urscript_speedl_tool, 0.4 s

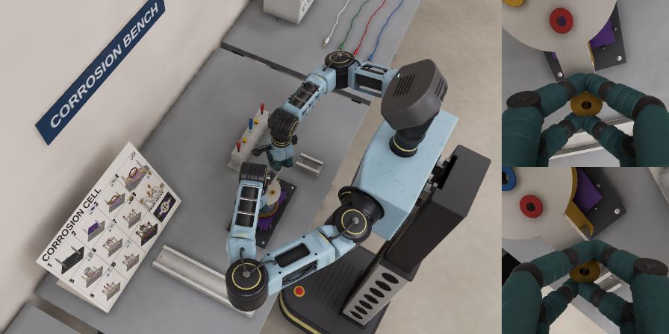R 119 1315 772, 1 100 0, -39 0 92, 0, tips 20 2 127, 19 9 132, -19 -1 127, -19 -8 133. L 33 1315 605, 0 100 0, 72 0 -69, 0, tips 19 4 129, 19 -4 131, -19 -5 130, -19 0 128. Base. Camera 2329, 2 87 50, 100 -3 0

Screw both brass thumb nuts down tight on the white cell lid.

speedl(in_tool([-0.001, 0.001, 0.000, 0.00, -0.01, 1.32]), a=5) # right
rq_move(235) # right
set_thumb([0.002, -0.099, 0.053]) # right
set_index([0.000, 0.125, 0.099]) # right
set_middle([0.000, 0.123, 0.090]) # right
set_ring([0.000, -0.130, 0.103]) # right
speedl(in_tool([-0.001, 0.000, 0.000, 0.01, 0.00, 1.34]), a=5) # left
rq_move(237) # left
set_thumb([0.000, 0.096, 0.057]) # left
set_index([0.000, -0.129, 0.101]) # left
set_middle([0.000, -0.124, 0.097]) # left
set_ring([0.000, 0.122, 0.092]) # left
set_base([0.000, 0.000, 0.000])
